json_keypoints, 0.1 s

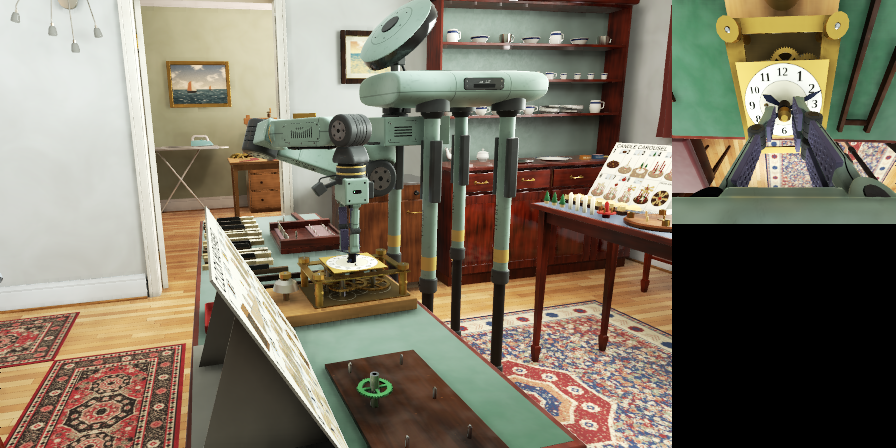R 408 395 141, 0 0 -100, 2 -100 0, 21. Base. Camera 694 1397 415, -24 -95 -22, -97 25 -2
{"arm": {"points": [407.9, 394.9, 261.2, 407.3, 415.9, 141.3, 408.4, 374.8, 141.1]}, "base": [0.0, 0.0, 0.000]}

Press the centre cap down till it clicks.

{"arm": {"points": [408.0, 394.3, 263.8, 407.2, 418.8, 143.8, 408.4, 370.4, 143.7]}, "base": [0.0, 0.1, 0.000]}
